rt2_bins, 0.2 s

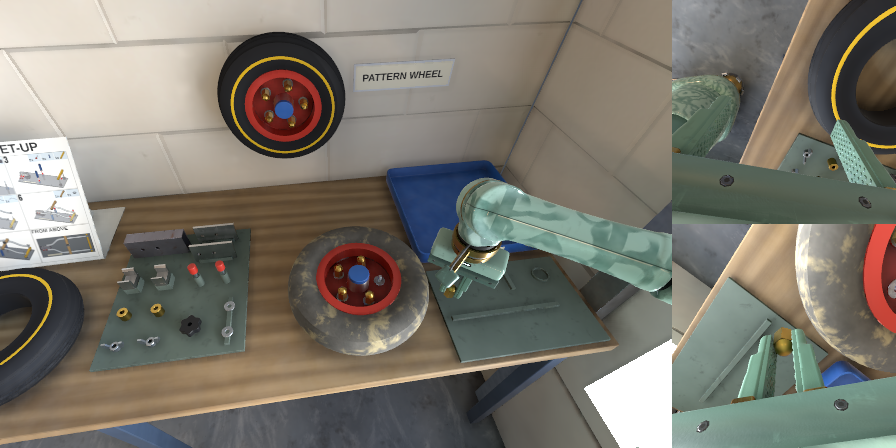R 401 -274 149, 1 0 -100, 61 79 0, 17. L 318 553 200, -1 0 -100, 98 18 -1, 96. Base. Head -9 47. Camera 110 -12 674, 67 -10 -73, -15 -99 0

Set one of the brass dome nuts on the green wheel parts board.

0 111 104 124 128 129 52 228 128 128 128 128 128 128 32 128 128 128 128 128
